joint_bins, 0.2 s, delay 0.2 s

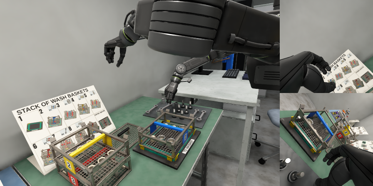R joints 73 46 -98 90 106 -40 -66, 519 -129 128, 20 1 -98, -4 100 0, 41, tips 13 12 104, 20 66 106, 5 66 105, -9 34 56, -18 32 50. L joints 114 71 -102 120 53 -59 61, 560 279 429, 37 0 -93, -93 0 -37, 26, tips 13 -20 104, 20 -58 105, 6 -59 105, -9 -34 56, -18 -33 50. Torso joints 859. Base. Camera 97 729 502, 58 -75 -31, -80 -59 -8

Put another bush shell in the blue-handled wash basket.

120 135 133 108 147 127 100 131 128 128 128 128 128 128 128 128 128 128 128 128 128 128 128 128 128 128 128 128 128 128 82 128 128 128 128 128 128 128 128 128 128 128 128 128 128 128 128 128 128 128
